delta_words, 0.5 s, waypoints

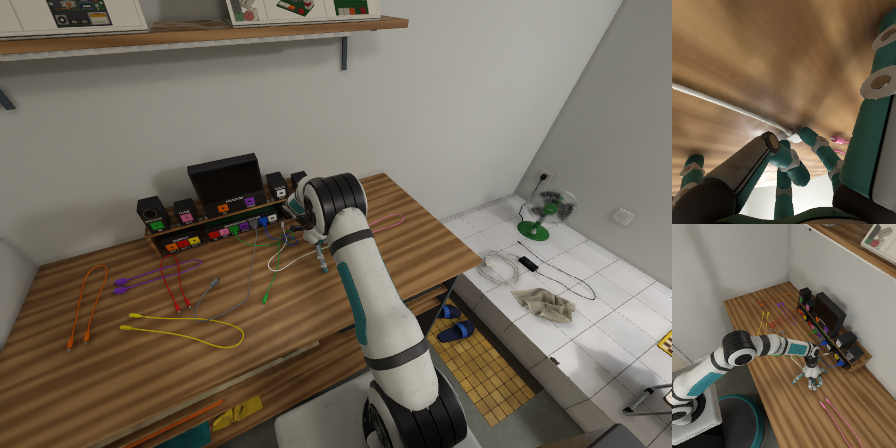R -32 774 703, 40 91 11, 87 -41 26, 41, tips 0 28 100, 116 -39 125, 17 23 147, -17 23 147, -111 -36 129. Base. Camera 783, 0 68 73, 100 0 0

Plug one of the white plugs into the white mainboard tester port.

R right 1 down 2 tipleft 2 open 1t500500500i497500504m500500500r500500500l501497499 B500501500
